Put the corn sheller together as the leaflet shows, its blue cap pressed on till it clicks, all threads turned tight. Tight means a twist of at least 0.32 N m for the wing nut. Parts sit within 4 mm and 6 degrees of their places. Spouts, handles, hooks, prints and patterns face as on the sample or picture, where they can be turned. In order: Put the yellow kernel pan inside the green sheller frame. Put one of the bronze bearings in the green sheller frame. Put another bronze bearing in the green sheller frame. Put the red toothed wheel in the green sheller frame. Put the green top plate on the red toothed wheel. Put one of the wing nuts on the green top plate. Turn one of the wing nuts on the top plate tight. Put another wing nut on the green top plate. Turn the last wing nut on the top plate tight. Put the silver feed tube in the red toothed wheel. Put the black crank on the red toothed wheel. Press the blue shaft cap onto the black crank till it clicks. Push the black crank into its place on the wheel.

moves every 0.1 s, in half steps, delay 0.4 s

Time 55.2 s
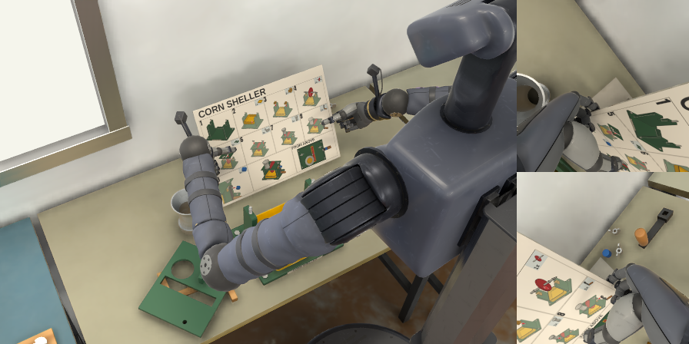C550 R553787542409541491521562576052t515501625i515592625m506543574r490540566l479539560e663729505 L478785503562550560565424498051t515498625i515407625m506456574r490460566l478461560e486745396

hold
R496500509 L496500507
R494498518e491492513 L489498513
R496496524e493488514 L481496515
R502492526e497486513 L474492512
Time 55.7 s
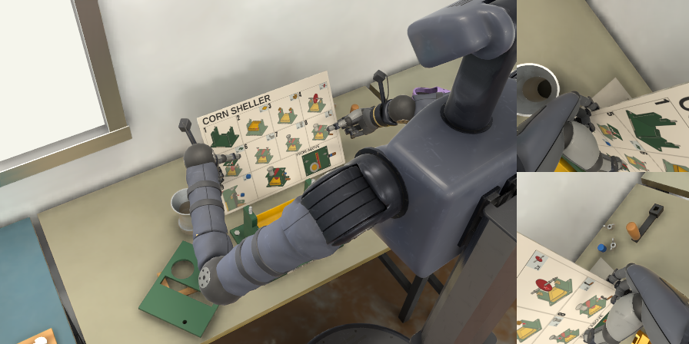C550 R555787537409541491521562576052t515501625i515592625m506543574r490540566l479539560e667729502 L480785498562550560565424497051t515498625i515407625m506456574r490460566l478461560e485746389

R515488527e509480512 L469488501
R527486524e516476508 L467486492
R525488519e516478506 L473488490
R517492512 L480492493
R508496506 L489496497
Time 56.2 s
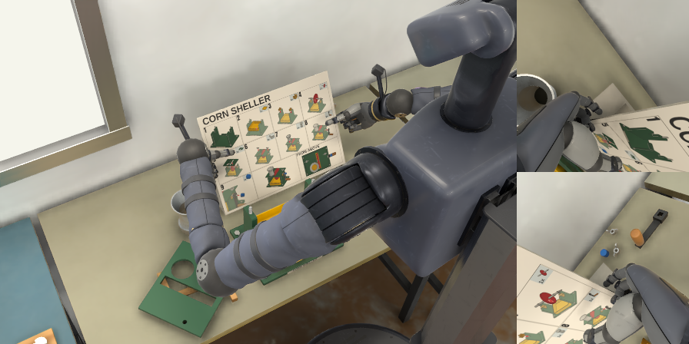C550 R555786542409541491521562575052t515501625i515592625m506543574r490540566l479539560e666727505 L476784501562550560564424497051t515498625i515407625m506456574r490460566l478461560e484744392

L496498499
hold
hold
R506498490 L504488493
R515496478 L507476486
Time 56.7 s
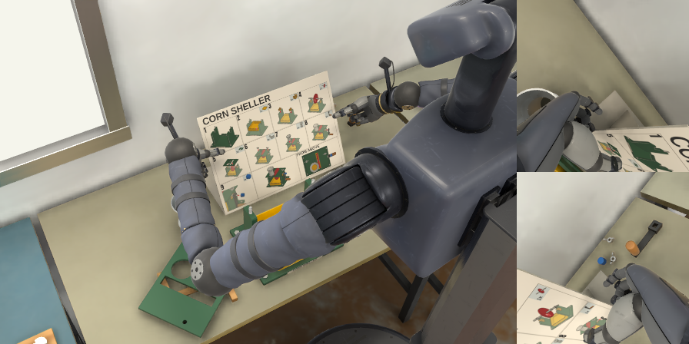C550 R560783546409541491521562575052t515501625i515592625m506543574r490540566l479539560e669722506 L470782499562550560565424498051t515498625i515407625m506456574r490460566l478461560e482743392

R524492465 L507464478
R529488458502498500500t500503500i500496500 L505452470500500502500
R529478460505492495500t500511500i500488500 L492442461504496507500
R526470465507484488500t500511500i500488500 L476436454507490513500
R520470474512478483500t500511500i500488500 L463432449509484518500
